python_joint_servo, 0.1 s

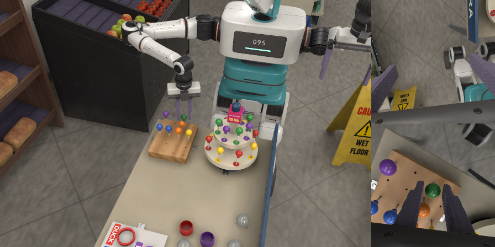R joints 94 67 -97 131 -91 86 -136, 338 -258 52, 0 0 -100, -34 94 0, 33. L joints 146 58 -105 103 -52 115 -130, 340 299 353, 0 0 -100, 0 -100 0, 128. Torso joints 314. Base. Camera 1386 25 1027, -71 -19 -68, -25 97 0
right.servo_j([1.641, 1.169, -1.699, 2.288, -1.590, 1.503, -2.372])
right.gripper.move(0.033)
left.servo_j([2.551, 1.005, -1.828, 1.791, -0.915, 2.011, -2.273])
left.gripper.move(0.128)
torso.move(0.314)
base.move(0.000, 0.000, 0.000)

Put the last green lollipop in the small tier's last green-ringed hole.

right.servo_j([1.640, 1.168, -1.700, 2.289, -1.591, 1.503, -2.371])
right.gripper.move(0.021)
